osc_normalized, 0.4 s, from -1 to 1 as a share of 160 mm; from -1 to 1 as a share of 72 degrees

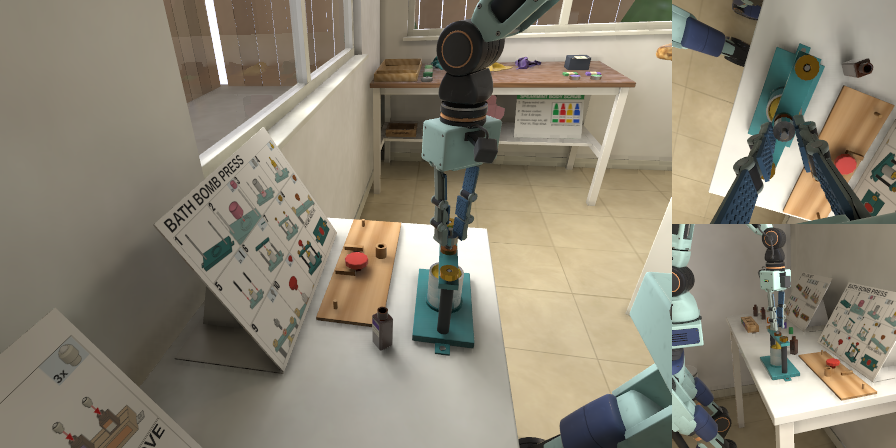R 354 -182 169, 0 0 -100, 81 59 0, 25. Base. Camera 387 431 533, 22 -83 -50, -97 -23 -5

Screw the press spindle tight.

[-0.002, -0.001, -0.019, 0.000, 0.000, 0.000, 1.00, 0.000, 0.000, 0.000]
